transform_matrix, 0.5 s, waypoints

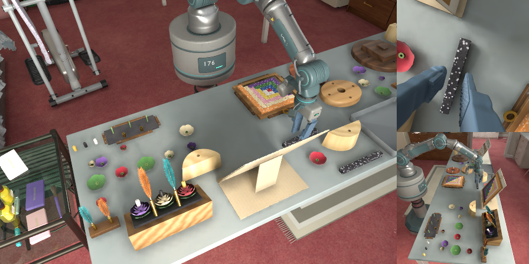R 742 126 50, 1 0 -100, -98 -21 -1, 27. Base. Camera 1384 -395 860, -67 15 -73, 27 96 -5
matrix: 0.210 -0.978 0.007 0.742 -0.978 -0.210 0.002 0.126 0.000 -0.007 -1.000 0.050; gripper: 0.027
base: 0.000 0.000 0.000

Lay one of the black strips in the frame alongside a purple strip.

matrix: 0.209 -0.978 0.008 0.745 -0.978 -0.209 0.002 0.126 0.000 -0.008 -1.000 0.016
